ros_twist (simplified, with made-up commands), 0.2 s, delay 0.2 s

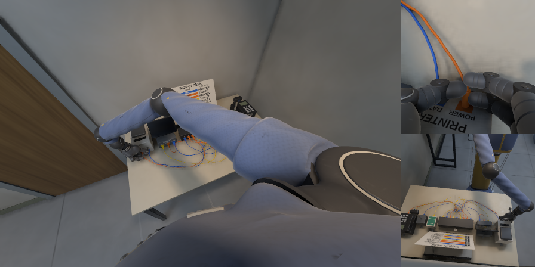R 742 191 25, 8 -26 -96, 3 97 -26, 0, tips 0 -13 160, 15 2 160, -15 11 161. Base. Camera 126 -29 938, 57 -23 -79, -38 -92 0

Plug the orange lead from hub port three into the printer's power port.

twist: {linear: {x: -0.003, y: 0.001, z: 0.002}, angular: {x: 0.00, y: 0.00, z: 0.00}}
gripper: {position: 0.000}
thumb: {thumb_x: 0.000, thumb_y: 0.000, thumb_z: 0.000}
index: {index_x: 0.000, index_y: 0.000, index_z: 0.000}
middle: {middle_x: 0.000, middle_y: 0.000, middle_z: 0.000}
cmd_vel: {linear: {x: 0.000, y: 0.000}, angular: {z: 0.00}}
